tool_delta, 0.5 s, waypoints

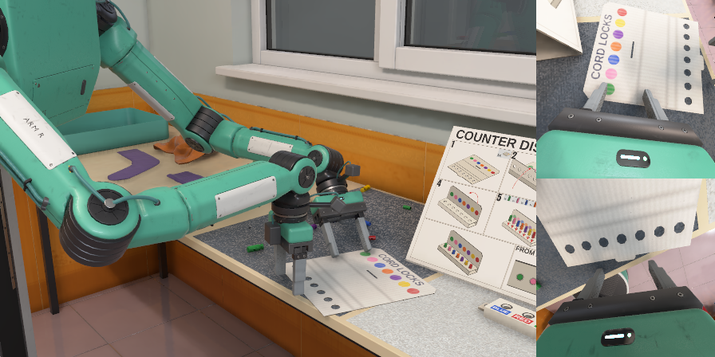R 28 526 1076, -3 100 -1, 34 0 -94, 82. L 165 535 1229, 22 75 -62, -94 1 -34, 66. Camera 552, -1 29 96, 100 2 0

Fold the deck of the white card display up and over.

R504504519500500499500 L493501508500498501499
